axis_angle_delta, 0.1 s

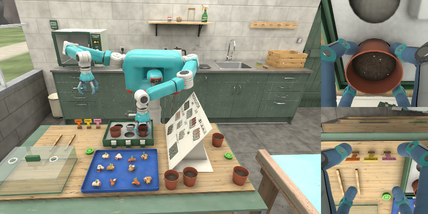R 326 -393 246, 0 -1 -100, 64 77 0, 80, tips 0 -46 123, 46 0 123, 0 46 123, -47 0 123. L 496 -32 78, -1 0 -100, -63 -78 0, 59, tips 0 36 123, 36 0 123, 0 -36 123, -36 0 123. Base. Camera 1414 94 692, -89 -3 -45, -4 100 2

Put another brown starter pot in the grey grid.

right position: 0.0 0.0 0.0; thumb: 0.0 0.0 0.0; index: 0.0 0.0 0.0; middle: 0.0 0.0 0.0; ring: 0.0 0.0 0.0
left position: 0.0 0.1 -0.1; rotation: -0.04 -0.95 0.30 0.1; gripper: 4.4; thumb: 0.0 -0.6 -0.1; index: -0.9 0.0 -0.2; middle: 0.0 0.9 -0.2; ring: 0.9 0.0 -0.2
base: 0.0 0.0 0.0
